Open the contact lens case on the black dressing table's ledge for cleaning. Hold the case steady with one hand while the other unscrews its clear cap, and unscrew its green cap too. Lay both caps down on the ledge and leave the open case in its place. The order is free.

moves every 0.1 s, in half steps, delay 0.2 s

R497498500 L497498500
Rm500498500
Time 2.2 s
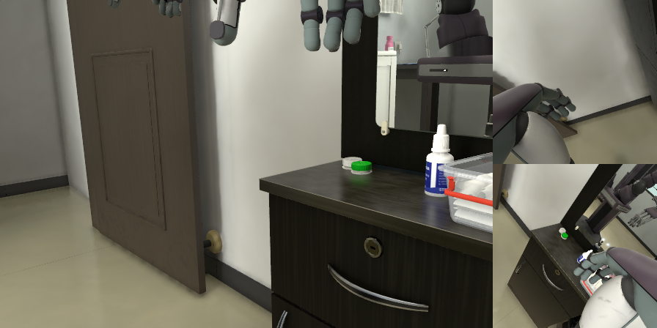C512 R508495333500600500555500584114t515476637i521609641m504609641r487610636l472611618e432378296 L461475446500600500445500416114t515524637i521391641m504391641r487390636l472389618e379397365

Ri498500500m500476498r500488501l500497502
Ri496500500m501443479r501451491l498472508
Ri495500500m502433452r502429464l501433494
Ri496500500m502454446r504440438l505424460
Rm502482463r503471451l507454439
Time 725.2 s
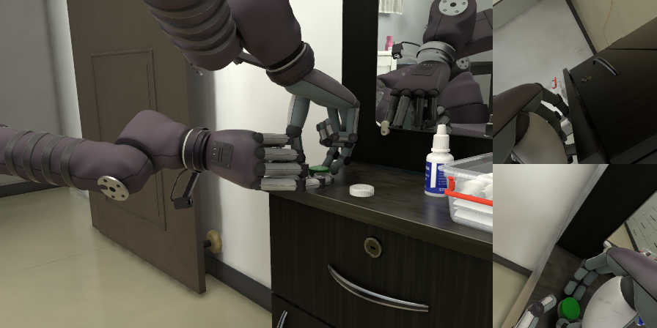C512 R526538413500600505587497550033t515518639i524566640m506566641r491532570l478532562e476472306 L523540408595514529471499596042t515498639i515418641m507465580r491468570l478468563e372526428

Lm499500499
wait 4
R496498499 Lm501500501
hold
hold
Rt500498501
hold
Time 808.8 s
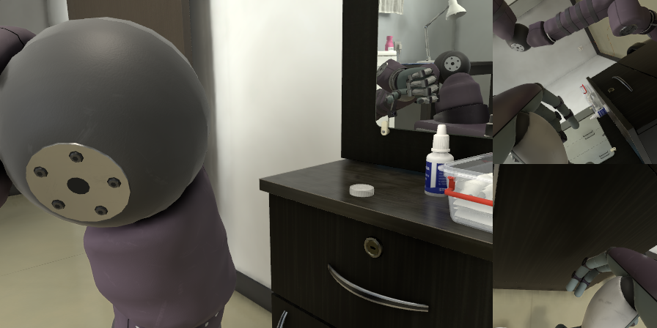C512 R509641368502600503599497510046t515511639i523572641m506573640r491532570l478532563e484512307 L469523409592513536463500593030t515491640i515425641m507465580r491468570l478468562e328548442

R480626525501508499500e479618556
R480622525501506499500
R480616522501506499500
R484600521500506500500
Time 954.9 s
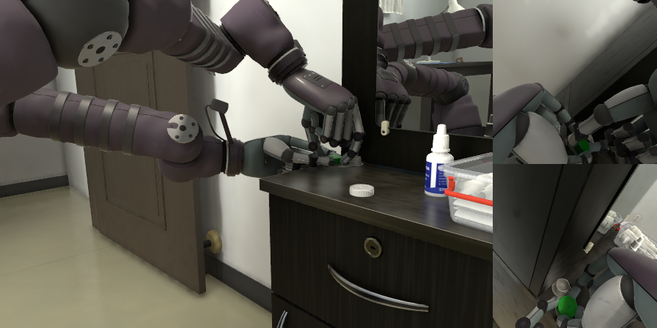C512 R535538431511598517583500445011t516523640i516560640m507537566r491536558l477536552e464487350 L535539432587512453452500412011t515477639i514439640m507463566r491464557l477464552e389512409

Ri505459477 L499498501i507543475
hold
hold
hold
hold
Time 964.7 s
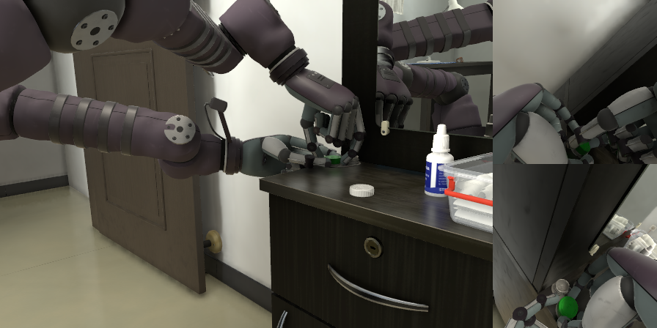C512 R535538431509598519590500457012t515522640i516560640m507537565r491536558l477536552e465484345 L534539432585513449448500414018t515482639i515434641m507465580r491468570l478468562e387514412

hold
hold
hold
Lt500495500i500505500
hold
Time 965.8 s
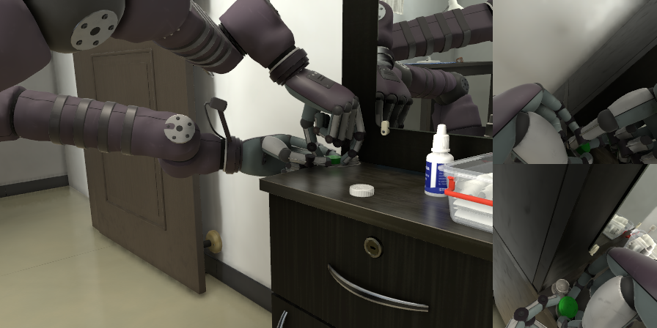C512 R535538431509598519590500457012t515522640i516560640m507537565r491536558l477536552e465484345 L534539432585513448448499415013t515479639i515437641m507465580r491468570l478468562e387514412

Lm500500496r500499496l500499497
Lm500500496l500499497
Rt501510498i500492498 Lm500500496r500499497l500499497
Rt500499500i500499500 Lm500500496r500499497l500499497
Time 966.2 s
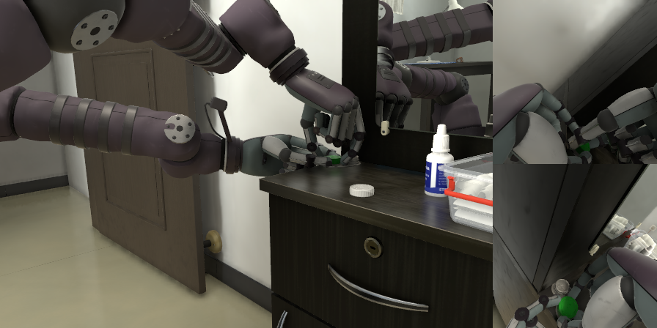C512 R535538431509598519590500457012t515522640i516560640m507537565r491536558l477536552e465484345 L534539432584513448448499415010t515477639i514438640m507465574r491467564l478467558e387515412

Rt500498500i500502500
Rt500498500i500503500 Lm500499496r500499497l500499497
hold
Ri500502500 Lm500499498r500499498l500499498
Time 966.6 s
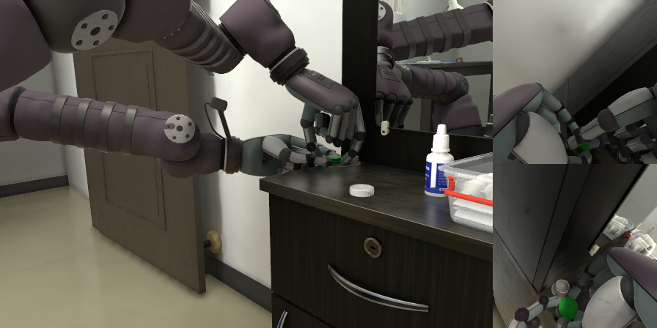C512 R535538431509598519590500457015t514519640i515561640m507537565r491536558l477536552e465484345 L534539432584513448448499415010t515477639i514438640m507465569r491466561l478466555e387515412

R497498500 Lm500498498r499498498l499499499
Rt501499500
hold
R497496500
R497494500i501500501
hold
R499492499500502497500
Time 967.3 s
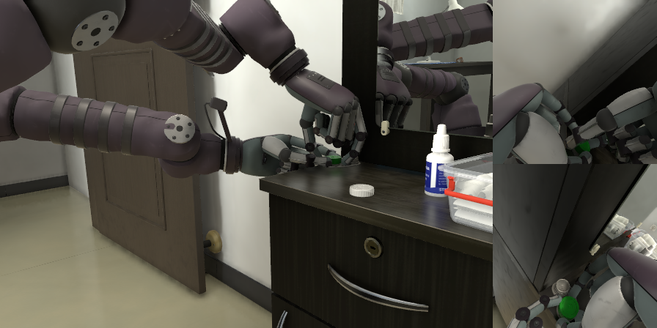C512 R535539431508598519590501457017t515519640i515564640m507537565r491536558l477536552e465484345 L534539432584513448448499415012t515477639i514439640m507462565r490463557l477465552e387514412

R499494499500506497500
R497494500501510499500
R497498500501516499500i499500500m500498506r500498505l501498504
R496498499501518499500i499501500m500497509r500498506l501497507
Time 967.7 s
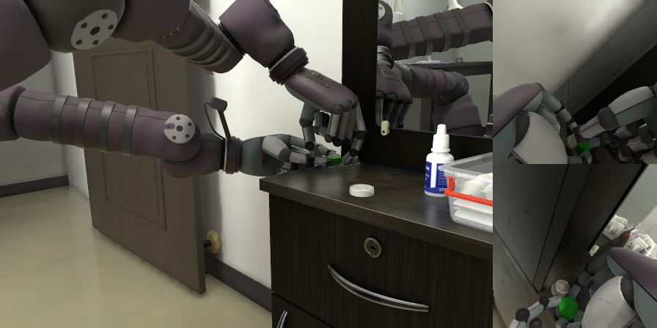C512 R535538431509598519590500456017t515518640i516564641m507537565r491536558l477536552e464484346 L534539432585513448448499415012t515477639i514439640m507462565r490463557l477465552e387514412

R496498499501520499500t500501500m500498511r500498506l501497507
R497498497501520499500m500500508r500499507l500499506
R499498499501518499500r500498506l500499503
R499498499501512499500
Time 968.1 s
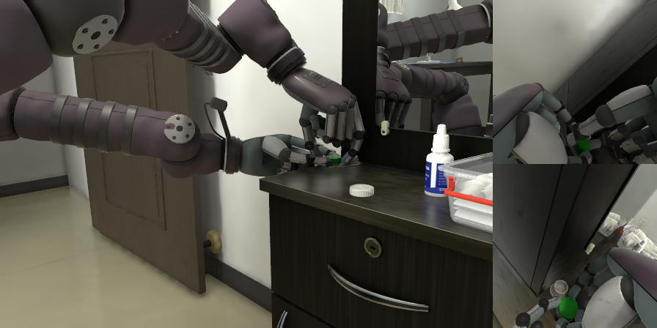C512 R535538431512598519585500447016t515519640i515564641m507534576r491534564l478532559e463485349 L534539432584513448448499415012t515478639i514439640m507462565r490463557l477465552e387514412

hold
Ri499501500
hold
hold
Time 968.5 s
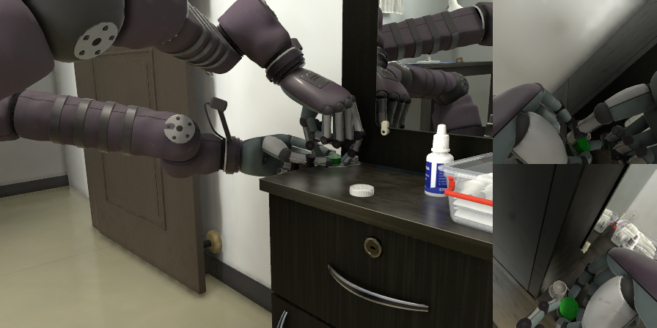C512 R535538431513597518581500442015t515519640i515564640m507535579r491532569l478532561e463486351 L534539432584513448448499415012t515478639i514439640m507462565r490463557l477465552e387514412

hold
R497496497t500505500i500496500m500500501r500500501l500500501
hold
Rt499500500i500496500
Rt500506498i501495498r500500499
R499498499t500513497i501489496m500500496r500500496l500500497
Rt501514497
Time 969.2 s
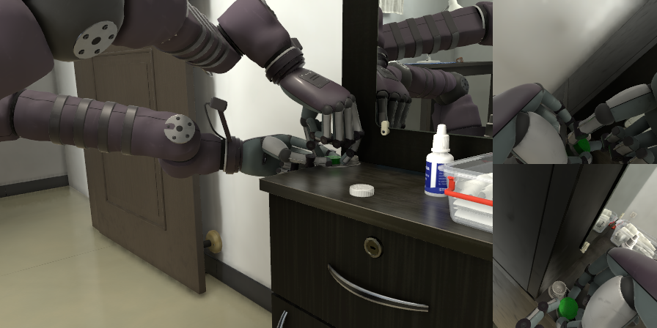C512 R535538431514597518581500441014t515520640i515562641m507535579r491532570l478532562e463486350 L534539432584513448448499415012t515478639i514439640m507462565r490463557l477465552e387514412

Rt500508499i500495498m500500496r500500496
Rm500500496r500501496l500501497
Rm500500496l500501497
Rm500500496r500501497l500501497
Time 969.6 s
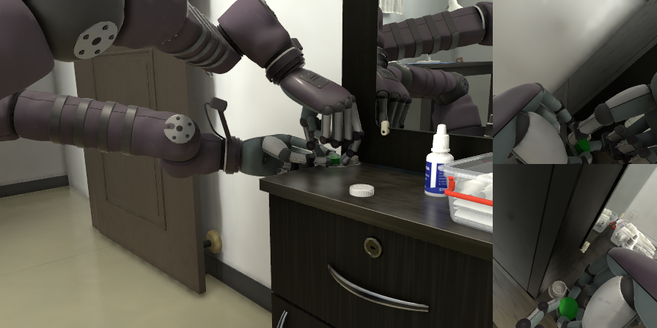C512 R535538431513597518581500441013t515521639i515562640m507535575r491532565l478532559e463486350 L534539432584513448448499415012t515478639i514439640m507462565r490463557l477465552e387514412

Rt501507499m500500496r500501497l500501497
hold
Rm500501497r500501497l500501497
hold
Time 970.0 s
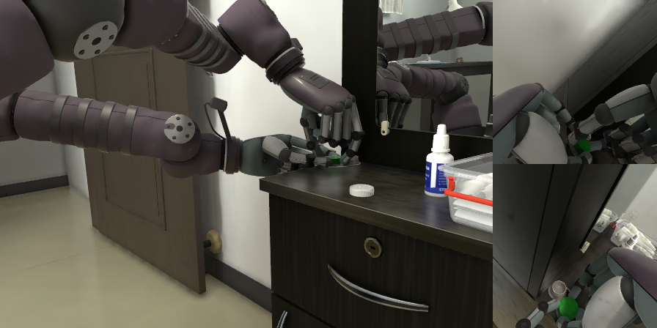C512 R535538431513597518581500441013t515521640i515562640m507535569r491534561l478533555e463486350 L534539432584513448448499415012t515478639i514439640m507462565r490463557l477465552e387514412

hold
Rt501512498i502490497m500501499r500502499l499501499 Lt503474492i504525489m500501501r500500501l500500501
R499498499t501517496i502485495 L497498500t504463487i505535482
Rt501518496i502484495m500501499 Lm500500501
Rt501518495i501484494m500501499l500501500 L497498500t504462486i504536481
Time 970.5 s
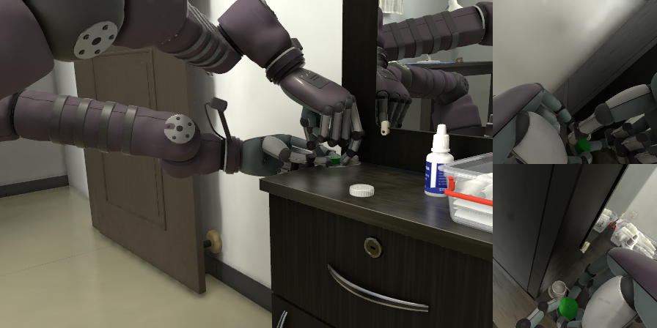C512 R535538431513597518581500441013t515521640i516561640m507537567r491536558l477534553e463486350 L534539432584513448448499415011t515477639i516439640m507463566r490463558l477465552e387514412

Lr500500499l500500499
Rt502518496r500500499 Lm500500499
Rt502522494i502480492
Rt503526493i503476490
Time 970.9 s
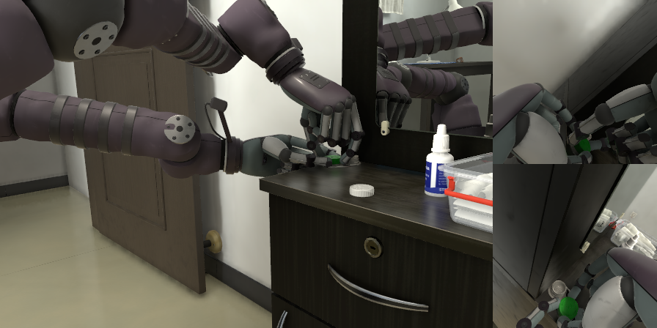C512 R535538431513597518581500441013t515522639i515561640m507538566r491536558l477535552e463486350 L534540432584513448448499415011t515477639i515440640m507462566r490463558l477465553e387515412

Rt503530491i503473488
Rt504533489i504470486
Rt504537487i505467483
Rt504539486i506466483
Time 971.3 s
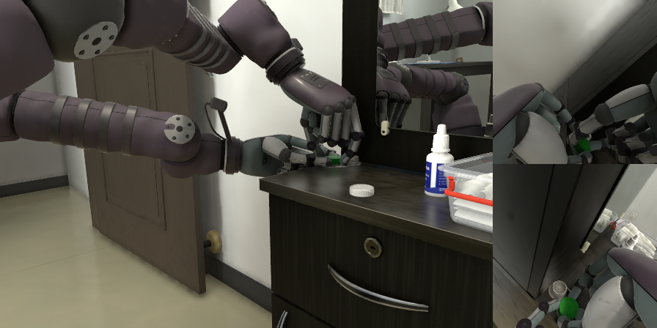C512 R535538431514597518581500441012t515522639i513560640m507538566r491536557l477536552e463486350 L534540432584513448448499415011t515477639i515439640m507463565r490463557l477465552e387515412

hold
Rt505542483i505462479
R499500499t505536487i503468483m500500499l500500499
Rt504532489i502471486
